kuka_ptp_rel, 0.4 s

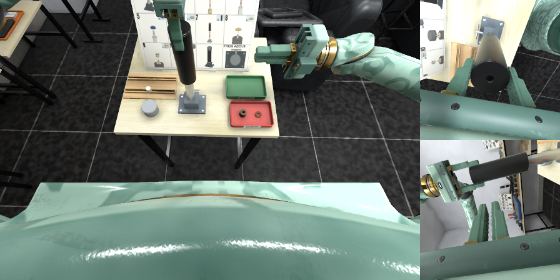R joints 64 58 -75 101 -26 57 -29, 461 -118 1027, 1 100 -1, -1 -1 -100, 7. L joints 98 20 -76 93 138 -132 29, 486 67 1057, 0 0 -100, -100 2 0, 50. Torso joints 311. Base. Head 0 69. Camera 133 0 1321, 36 0 -93, 0 -100 0

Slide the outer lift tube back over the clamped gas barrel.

R: GRIP(8.5)
L: PTP_REL {A1 -7.81, A2 0.02, A3 0.49, A4 1.15, A5 -9.34, A6 3.05, A7 -2.59}
L: GRIP(39.4)
